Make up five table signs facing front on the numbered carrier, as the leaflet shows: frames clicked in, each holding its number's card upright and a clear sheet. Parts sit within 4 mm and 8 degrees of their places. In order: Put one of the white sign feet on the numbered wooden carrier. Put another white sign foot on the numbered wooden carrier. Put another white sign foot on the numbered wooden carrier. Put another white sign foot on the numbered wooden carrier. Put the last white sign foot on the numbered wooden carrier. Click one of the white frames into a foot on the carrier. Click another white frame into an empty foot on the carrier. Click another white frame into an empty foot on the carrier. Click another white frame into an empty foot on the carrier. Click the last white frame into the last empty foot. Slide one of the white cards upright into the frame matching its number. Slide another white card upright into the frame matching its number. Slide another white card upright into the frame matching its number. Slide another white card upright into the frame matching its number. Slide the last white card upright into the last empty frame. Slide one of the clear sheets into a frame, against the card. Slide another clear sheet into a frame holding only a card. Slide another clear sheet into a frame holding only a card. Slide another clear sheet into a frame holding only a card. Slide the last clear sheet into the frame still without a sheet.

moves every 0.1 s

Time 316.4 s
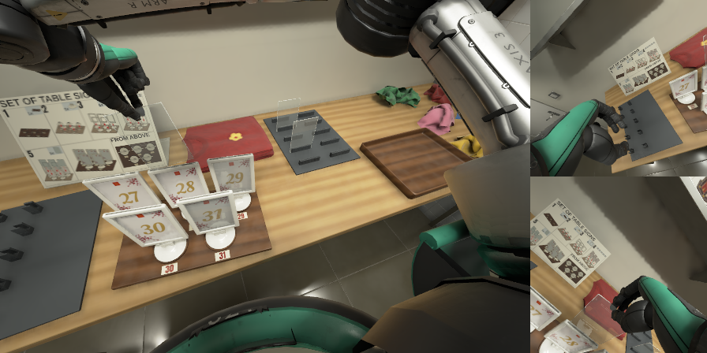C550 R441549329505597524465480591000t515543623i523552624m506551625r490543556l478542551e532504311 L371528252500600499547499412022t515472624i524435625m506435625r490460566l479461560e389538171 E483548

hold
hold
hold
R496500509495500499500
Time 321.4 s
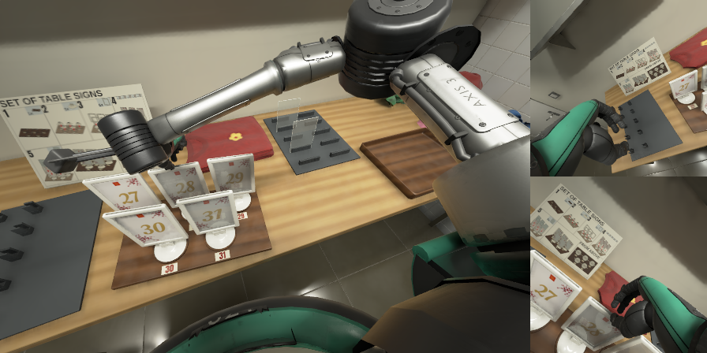C550 R445582329494598521467478592011t515534624i524560624m506559625r490542558l479541552e537518317 L371528252501600499547499412022t515472624i524435625m506435625r490460566l479461560e389538171 E483548

Rt500492501i500507501r500498507l500498506
Rm500504500
R502493501t500499500r500501503l500500503
R505481503r500500502l501500502
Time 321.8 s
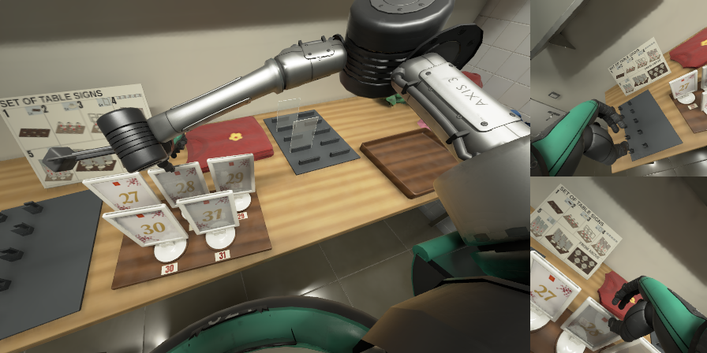C550 R446581330494598521467478592021t515529624i524565625m506565625r490542564l478540558e537518317 L371528252501600499547499412022t515472624i524435625m506435625r490460566l479461560e389538171 E483548

R516478512500500501500r500500502
R531489524499500502500r500499502
R544502533499499502500l500500501
R548507536499499503500
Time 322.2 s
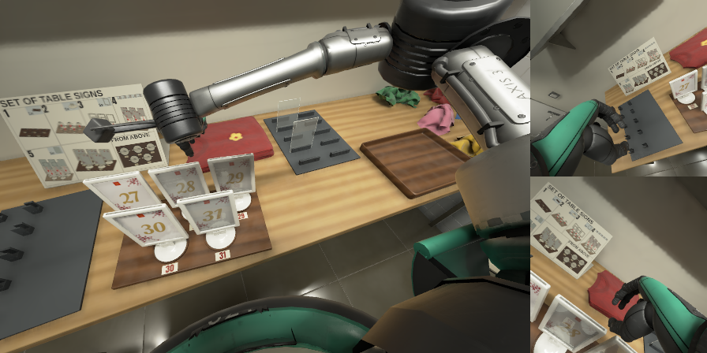C549 R456577338492598520467478592022t515528624i524565625m506565625r490541566l479539559e551516319 L371528252501600499547499412022t515472624i524435625m506435625r490460566l479461560e389538171 E483548

R549509537499499503500
R547509536
R547510535498500502500
R546509535
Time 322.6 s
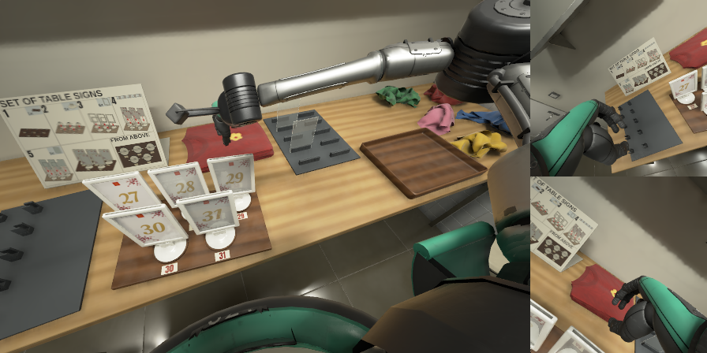C550 R477581353488598518467479592022t515528624i524565625m506565625r490541566l479539559e573519316 L371528252501600499547499412022t515472624i524435625m506435625r490460566l479461560e389538171 E483548

R548510536499499502500
R548509536499499502500
R548510536499499503500
R547509536499500503500
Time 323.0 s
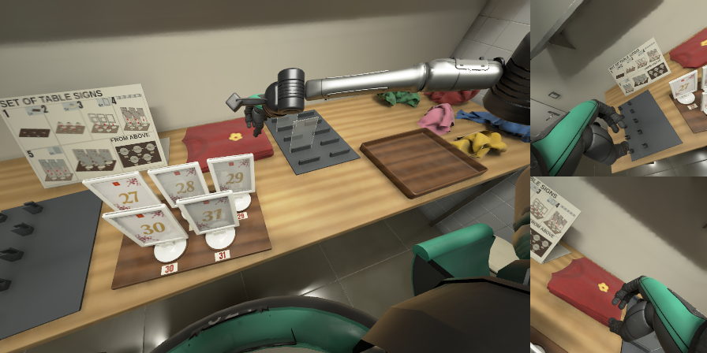C550 R496585368484597516467479592022t515528624i524565625m506565625r490541566l479539559e589524310 L371528252501600499547499412022t515472624i524435625m506435625r490460566l479461560e389538171 E483548

R547509535499500502500
R547509535499500502500
R547509535499499502500e518503487
R547509536499499503500e513501490 Le499500499
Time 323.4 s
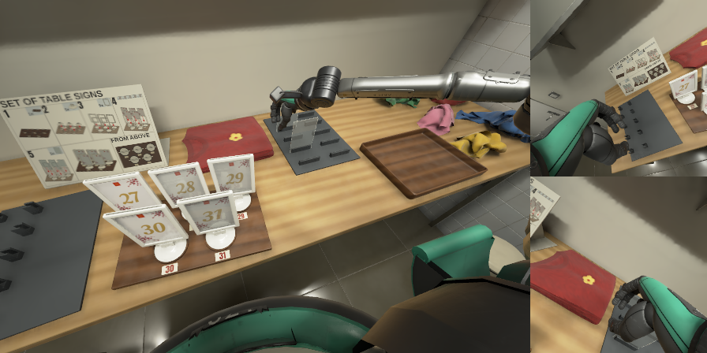C549 R515590382482597514466480592022t515528624i524565625m506565625r490541566l479539559e599528304 L371528252501600499547499412022t515472624i524435625m506435625r490460566l479461560e389538171 E483548

R547508536
R547511535499500502500
R545508535499500503500
R543508533
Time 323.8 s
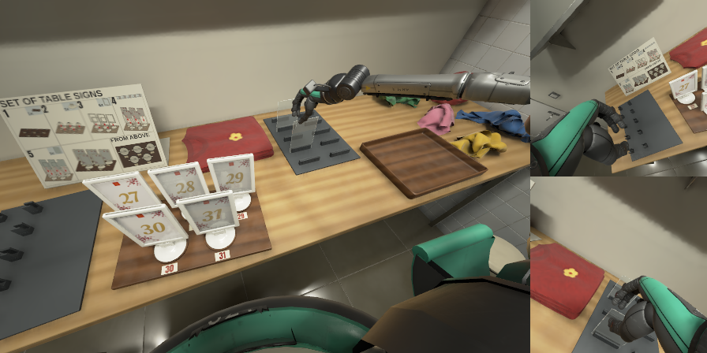C550 R533593396478597512467481592022t515528624i524565625m506565625r490541566l479539559e601528302 L371528252500600499547499412022t515472624i524435625m506435625r490460566l479461560e389538171 E483548

R535506526500499502500
R523504517
R513503509500500500500
hold
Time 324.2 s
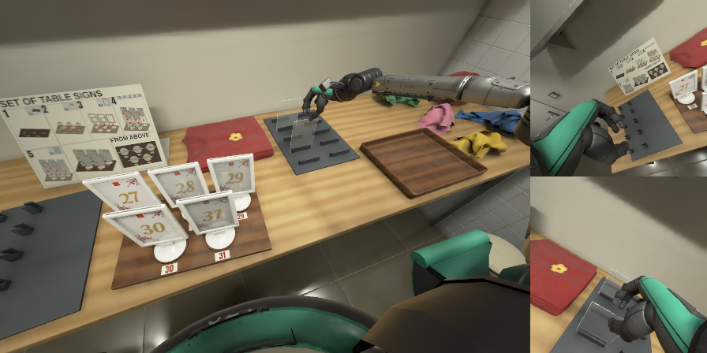C550 R542595402476596512467481592022t515528624i524565625m506565625r490541566l479539559e601531303 L371528252500600499547499412022t515472624i524435625m506435625r490460566l479461560e389538171 E483548

hold
R499499500
hold
hold
hold
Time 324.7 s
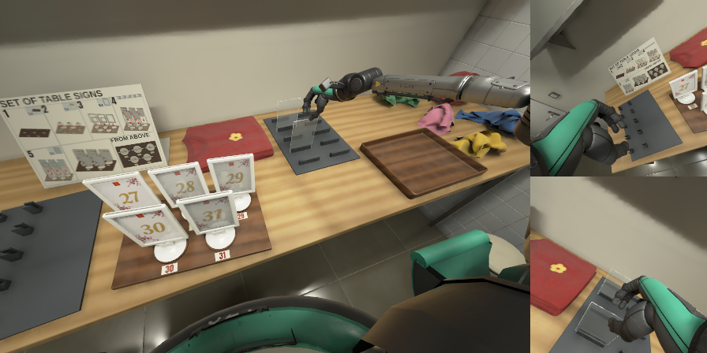C550 R542595402477596512467480592022t515528624i524565625m506565625r490541566l479539559e601531303 L371528252500600499547499412022t515472624i524435625m506435625r490460566l479461560e389538171 E483548

R498508504500503500500
R497516508500505500500t500502500i500498500m500497500
R497521507500504500500t500504500i500496500m500495500
R499519503t500504500i500496500
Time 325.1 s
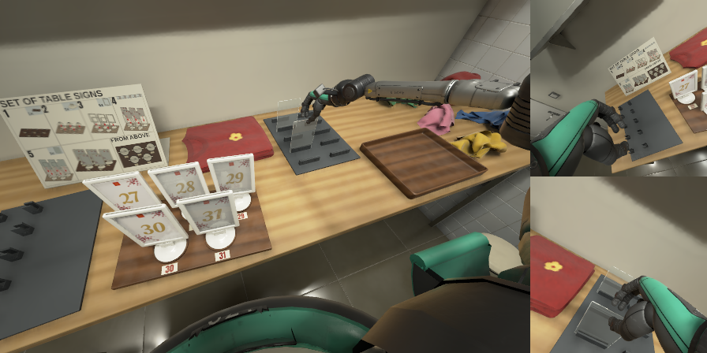C550 R541601405477596513471481594016t515531624i524562625m506562625r490541566l479539560e598532305 L371528252500600499547499412022t515472624i524435625m506435625r490460566l479461560e389538171 E483548

R500513500t500504500i500496500m500495500
Rt500504500i500496500m500495500
Rt500504500i500496500m500495500
Rt500504500i500495500m500495500
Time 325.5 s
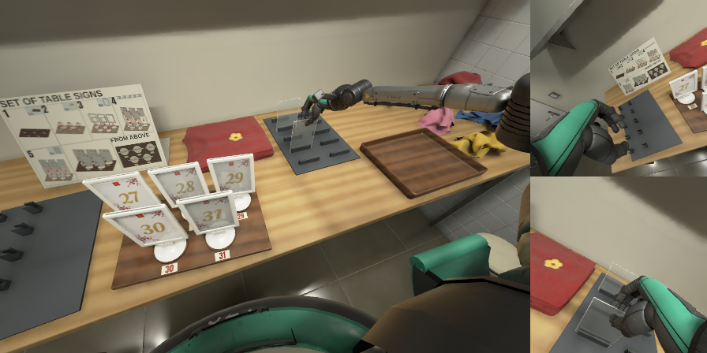C550 R541603405477596513471480594006t515536624i524557625m506556625r490541566l479539560e597533306 L371528252500600499547499412022t515472624i524435625m506435625r490460566l479461560e389538171 E483548

Rt500504500i500495500m500495500
Rt500504500i500495500m500495500
Rt500504500i500495500
Rt500501500i500499500m500499500
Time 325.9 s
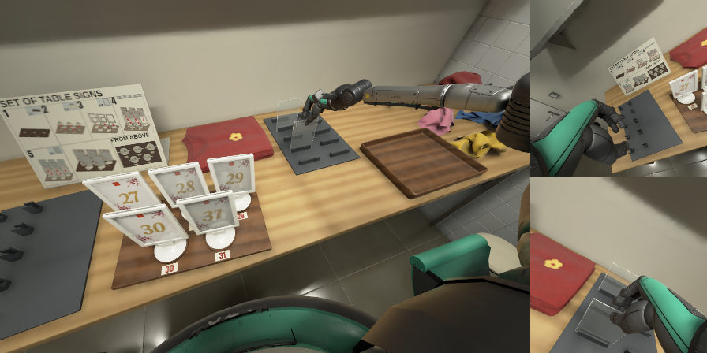C550 R541603405477596513471480594000t515539625i524552626m506552626r490541566l479539559e597533306 L371528252500600499547499412022t515472624i524435625m506435625r490460566l479461560e389538171 E483548

Rt502518493i498493496m499492495r500500499l500500499
Rt504534481i495485491m498484489r500500497l500500497
Rt507543472i494479488m498478485l501500497
Rt506540473r500500497
Rm497478485r500500497l501501498
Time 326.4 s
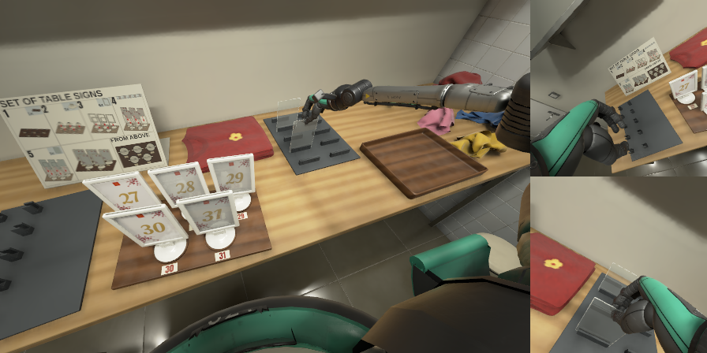C550 R541603405477596513471480594000t515543623i523552625m506551625r490540562l479539556e597533306 L371528252500600499547499412022t515472624i524435625m506435625r490460566l479461560e389538171 E483548

Rt506539474l501501498
R500498500r500500497l500500498
R500491500500501500500l500500498
R500482500r500501497l500500498e503490497
R500475500
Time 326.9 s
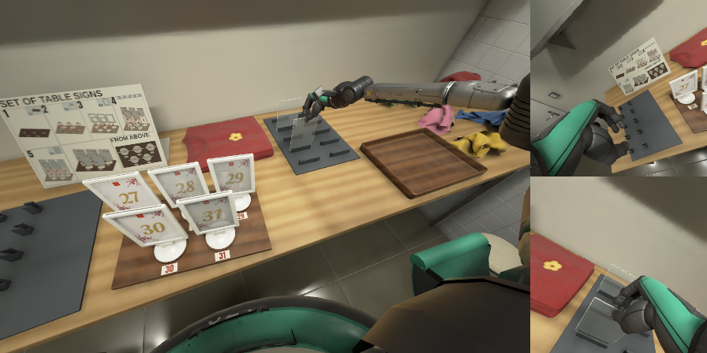C550 R541600405477596513472480594000t515543623i524552625m506551625r490541559l479540553e598531305 L371528252500600499547499412022t515472624i524435625m506435625r490460566l479461560e389538171 E483548

R500472500r500501498l500501498
R500475500
R500480500
R500490500t506539475r499501499l500501499
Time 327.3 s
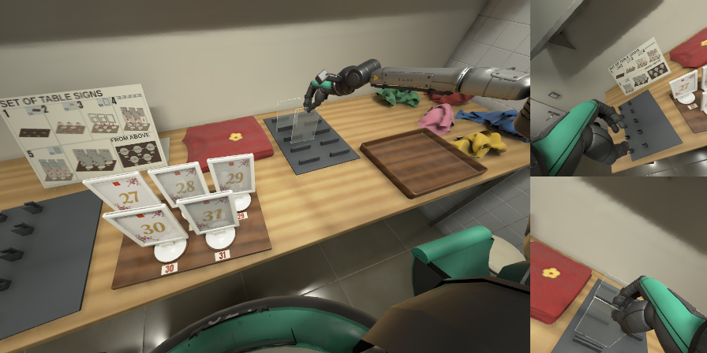C550 R541590405477596514472480594000t516543623i524552625m506551625r490541557l478541551e599528304 L371528252501600499547499412022t515472624i524435625m506435625r490460566l479461560e389538171 E483548

R500496500
hold
hold
R491493491
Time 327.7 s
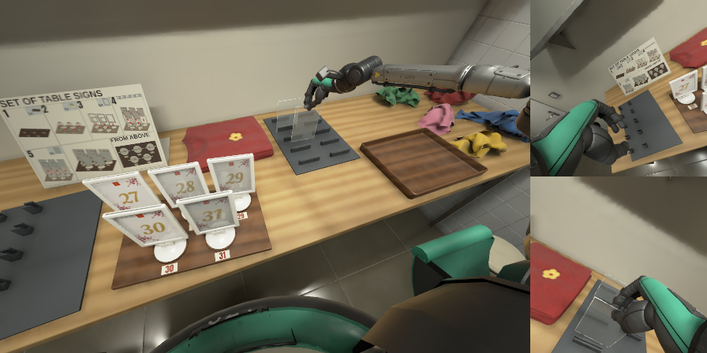C550 R541589405477596513472480594000t516543623i524552625m506551625r490542556l478542551e599528304 L371528252500600499547499412022t515472624i524435625m506435625r490460566l479461560e389538171 E483548

R482486481
R472478472501500499500
R467475467
R463472464501501499500e504487494
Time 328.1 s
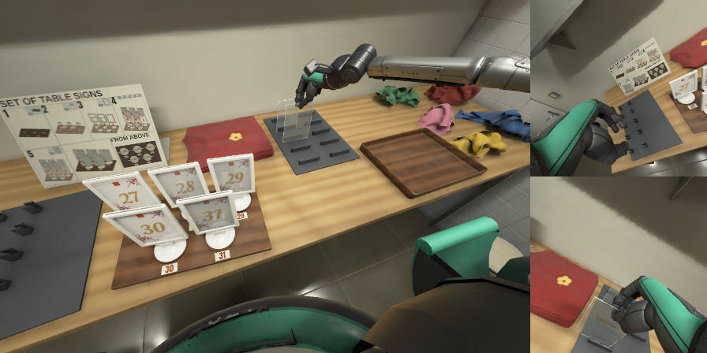C550 R529580393478596515472479594000t516543623i524552625m506551625r490542556l478542551e602524301 L371528252500600499547499412022t515472624i524435625m506435625r490460566l479461560e389538171 E483548

R462473463500501499500
R463473463500501498500
R463473463
R463472463500501499500
